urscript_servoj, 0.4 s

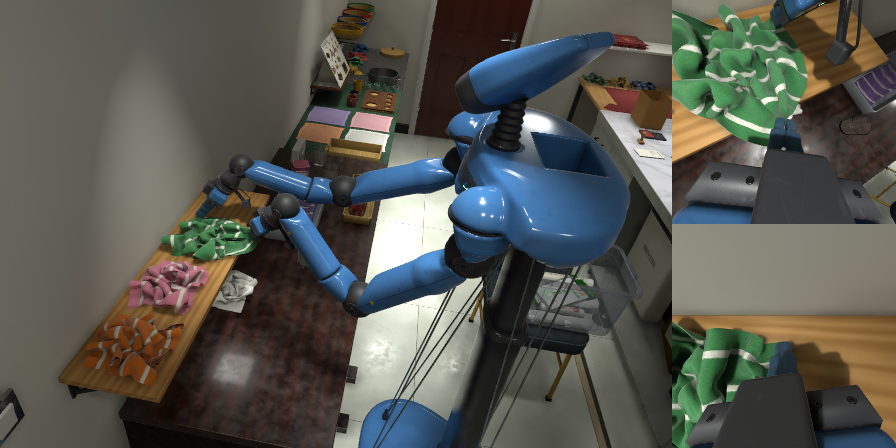R joints -6 63 43 3 -70 -5, 863 -121 310, 59 12 -80, 19 -98 0, 0. L joints -18 37 101 11 -99 -12, 658 -23 334, 52 -38 -77, -59 -81 0, 3. Torso joints 790. Base. Camera 279 1160 1247, 9 -82 -57, -98 -16 7
servoj([-0.1044, 1.1036, 0.7553, 0.0576, -1.2159, -0.0866]) # right
rq_move(255) # right
servoj([-0.3215, 0.6427, 1.7596, 0.1985, -1.7277, -0.2103]) # left
rq_move(247) # left
set_torso([0.790])
set_base([0.000, 0.000, 0.0000])

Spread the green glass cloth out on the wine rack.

servoj([-0.1115, 1.1054, 0.7635, 0.0491, -1.2274, -0.0802]) # right
rq_move(201) # right
servoj([-0.3204, 0.6421, 1.7611, 0.2006, -1.7286, -0.2120]) # left
rq_move(255) # left
set_base([0.000, 0.000, 0.0003])
